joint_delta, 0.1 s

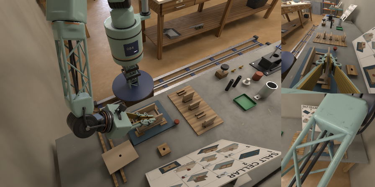R joints 30 60 85 -136 -73 31, 802 -185 898, -1 77 -63, 100 1 0, 7. Torso joints 155. Camera 1120 -336 1575, -57 21 -79, 43 90 -7

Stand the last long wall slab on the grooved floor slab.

R500505499501502497493
